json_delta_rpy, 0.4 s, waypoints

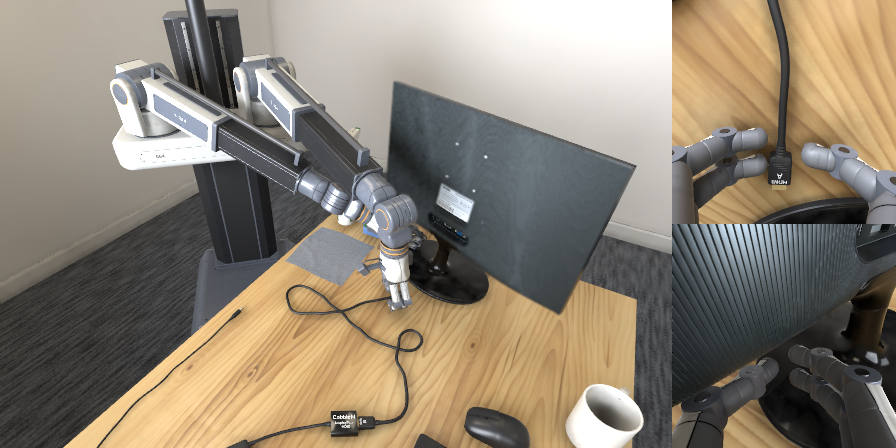R 524 513 45, 25 86 -45, 96 -29 -1, 9, tips 0 -14 145, 12 12 147, -12 12 147. L 679 391 3, -1 5 -100, -100 -3 1, 26, tips 0 22 130, 12 -21 131, -12 -20 130. Camera 1268 141 680, -79 16 -59, 20 98 -1

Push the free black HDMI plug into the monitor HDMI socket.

{"right": {"position": {"x": 0.2, "y": 0.0, "z": 0.2}, "thumb": {"thumb_x": 0.0, "thumb_y": -0.8, "thumb_z": 0.1}, "index": {"index_x": 0.0, "index_y": 0.8, "index_z": 0.0}, "middle": {"middle_x": 0.0, "middle_y": 0.8, "middle_z": 0.0}}, "left": {"position": {"x": -0.4, "y": 2.3, "z": -0.5}, "rotation": {"roll": -1.3, "pitch": 0.0, "yaw": -7.6}, "grip": 0.21, "thumb": {"thumb_x": 0.0, "thumb_y": 0.3, "thumb_z": 0.8}, "index": {"index_x": 0.0, "index_y": -0.1, "index_z": -0.1}, "middle": {"middle_x": 0.0, "middle_y": 0.1, "middle_z": 0.1}}}
